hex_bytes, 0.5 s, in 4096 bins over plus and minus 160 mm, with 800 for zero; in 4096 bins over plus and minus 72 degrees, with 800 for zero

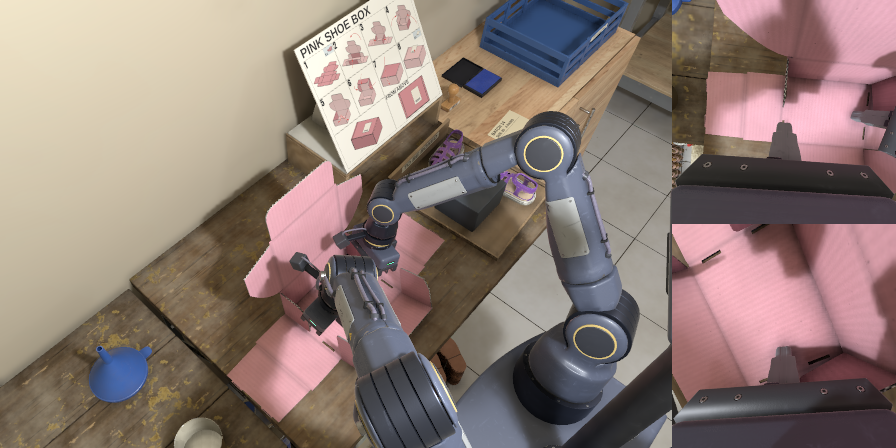R 67 1108 663, -15 97 -18, -50 8 86, 0. L -23 1011 519, -22 96 18, 65 0 76, 0. Base. Camera 1124, 0 81 59, 100 0 0

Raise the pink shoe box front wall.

7FF7FB7FD800800800FFF20D8156717FE732800FEF800800800
